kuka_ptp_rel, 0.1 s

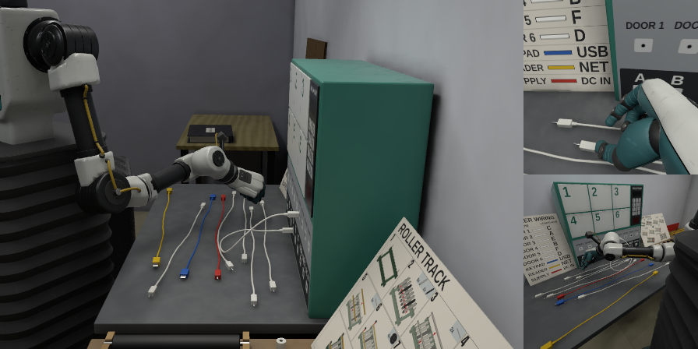R joints -6 15 102 -6 -46 82, 488 -333 890, 55 36 -75, 54 -84 0, 11, tips 15 29 125, 15 65 125, 6 44 74, -10 40 66, -21 39 59. Torso joints 432. Base. Camera -676 -1223 1386, 77 57 -28, 60 -80 2

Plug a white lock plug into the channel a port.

PTP_REL {A1 0.63, A2 -0.32, A3 -2.41, A4 1.86, A5 2.23, A6 -2.82}
GRIP(10.8)
